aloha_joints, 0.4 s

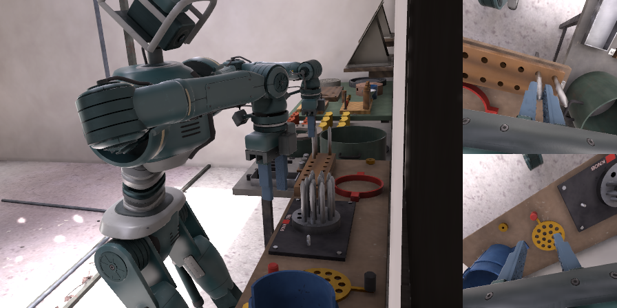R joints 121 59 -108 121 -73 89 -102, 374 -232 200, 1 0 -100, 30 95 0, 44. L joints 98 94 -96 116 -91 93 -156, 332 451 120, -1 2 -100, -4 100 2, 11. Torso joints 406. Base. Camera 585 -1039 540, -33 90 -30, 94 32 -8
[1.713, 1.643, -1.682, 2.023, -1.580, 1.616, -2.718, 0.10, 2.105, 1.022, -1.888, 2.120, -1.272, 1.550, -1.788, 0.40, 0.406, 0.000, 0.000, 0.000]

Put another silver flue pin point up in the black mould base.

[1.740, 1.637, -1.630, 2.019, -1.549, 1.688, -2.715, 0.00, 2.105, 1.022, -1.888, 2.120, -1.272, 1.550, -1.788, 0.40, 0.406, 0.000, 0.000, 0.000]
